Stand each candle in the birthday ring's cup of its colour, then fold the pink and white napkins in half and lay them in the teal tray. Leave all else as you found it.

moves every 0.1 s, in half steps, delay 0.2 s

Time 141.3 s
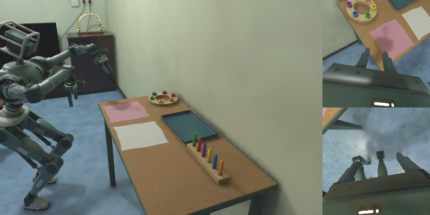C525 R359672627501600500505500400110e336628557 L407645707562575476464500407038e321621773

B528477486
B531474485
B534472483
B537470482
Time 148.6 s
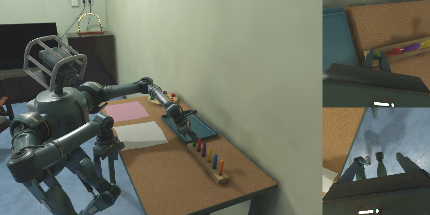C525 R447672466500600500463500407110e396628411 L552686542562579498497500400017e479633606

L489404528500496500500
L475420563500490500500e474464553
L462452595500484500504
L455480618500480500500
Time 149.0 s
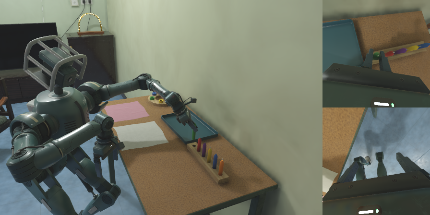C525 R447672466500600500463500407110e396628411 L550668547562579499499500400018e478627609

L452494625502480501504
L450500627502480501500
L449500629500478500500
L449500630500478500500
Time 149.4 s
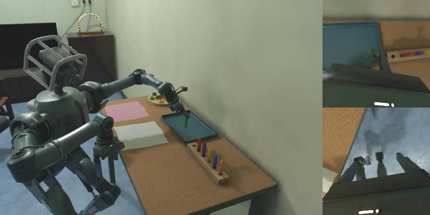C525 R447672466500600500463500407110e396628411 L540664572561579508512500401017e468626628

L449500630500478500500
L449502629502478501500
L449500629502478501500
L447500628500480500500
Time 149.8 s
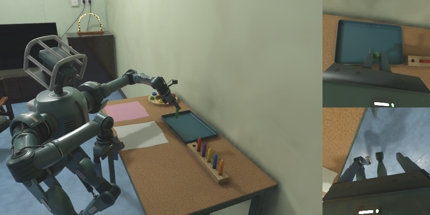C525 R447672466500600500463500407110e396628411 L528664599560578517528500404017e453634646

L447500628500480500500
L447500628502478501500e416550531
L448500626502478501500e424552521
L448500626500478500500
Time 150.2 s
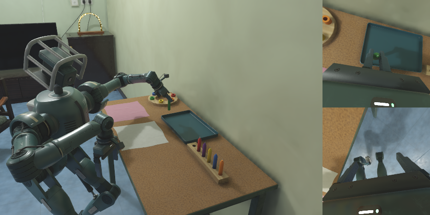C525 R447672466500600500463500407110e396628411 L515664630556579527544500410017e429646659

L447500628500478500500
L447500628502480501500
L449498624502480501500e448532500
L448498626500478500500e453530497
